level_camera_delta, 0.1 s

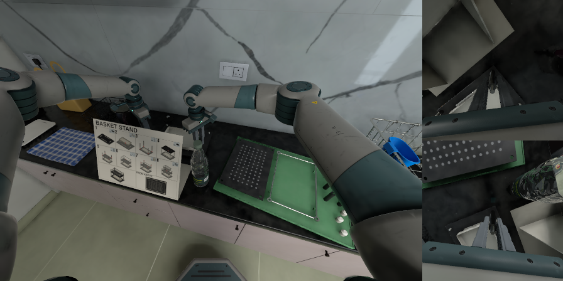R -58 560 520, 1 100 0, -71 0 -70, 19. L -339 558 594, 0 100 0, -70 0 72, 23. Base. Head 0 46. Camera 1529, 0 72 69, 100 0 0

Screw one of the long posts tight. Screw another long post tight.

R500500500500563501481 L499500499501564500477 B500500500 E499500
